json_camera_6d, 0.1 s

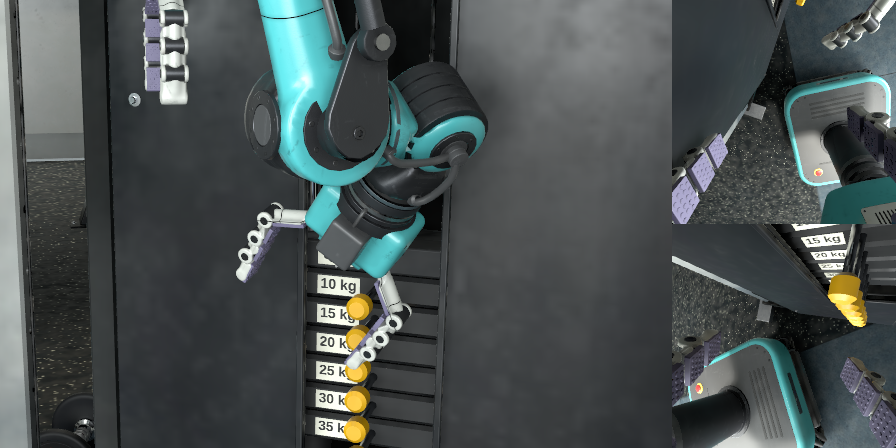R -34 86 931, -42 66 62, 78 61 -11, 116. L -164 -122 967, -2 98 22, 28 22 -93, 116. Camera 871, 2 -97 -22
{"right": {"position": [-0.034, 0.086, 0.931], "rotation": [0.457, -0.440, 0.773, 0.782, 0.614, -0.113], "gripper": 0.116}, "left": {"position": [-0.164, -0.122, 0.967], "rotation": [0.959, -0.044, 0.279, 0.282, 0.215, -0.935], "gripper": 0.116}}

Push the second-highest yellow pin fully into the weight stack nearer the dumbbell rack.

{"right": {"position": [-0.040, 0.091, 0.938], "rotation": [0.427, -0.465, 0.776, 0.784, 0.617, -0.062], "gripper": 0.116}, "left": {"position": [-0.164, -0.122, 0.967], "rotation": [0.959, -0.045, 0.279, 0.282, 0.216, -0.935], "gripper": 0.116}}
